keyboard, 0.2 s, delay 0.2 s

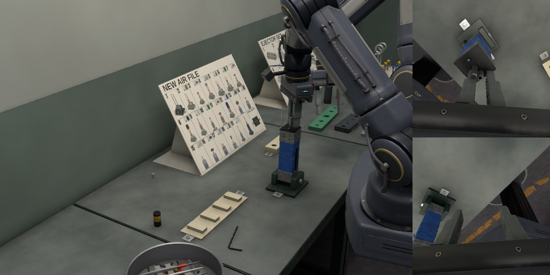R 362 540 1399, 4 94 -34, 99 0 13, 55. L 234 523 1271, 0 100 0, -24 0 97, 14. Base. Camera 721, -1 41 91, 100 2 0

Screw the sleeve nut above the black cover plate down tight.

L> w1 q10
